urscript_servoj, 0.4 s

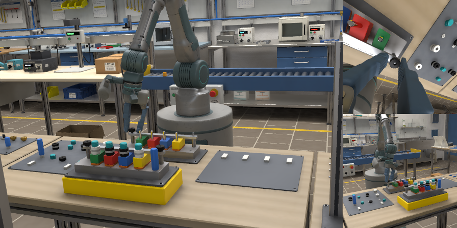R joints 21 14 129 -18 34 169, 399 -184 83, 1 -18 -98, 8 -98 18, 29. Torso joints 115. Base. Camera 1765 273 496, -95 -20 -25, -19 98 -6
servoj([0.3603, 0.2361, 2.2575, -0.3082, 0.5975, 2.9506])
rq_move(173)
set_torso([0.115])
set_base([0.000, 0.000, 0.0000])

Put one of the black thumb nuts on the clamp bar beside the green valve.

servoj([0.3798, 0.2284, 2.2604, -0.2598, 0.5763, 2.7609])
rq_move(147)
